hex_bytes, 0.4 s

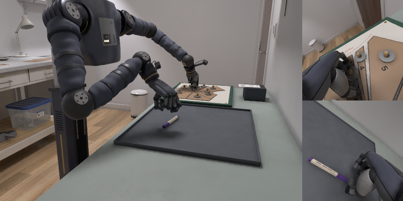R 61 295 929, 0 100 1, 88 1 -48, 16, tips 17 25 107, 17 69 108, 6 43 74, -10 40 66, -21 39 60. L 302 345 1622, 17 98 -5, -31 0 -95, 24, tips 17 -20 107, 16 -74 108, 7 -43 73, -10 -42 64, -21 -39 59. Base. Camera 363, 0 26 97, 100 0 0

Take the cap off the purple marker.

8437D29957E97E5810D6180080080080080080080080080080080080080080080081D803749800800800BF8800800800800800800800800800801817811800800800800800800
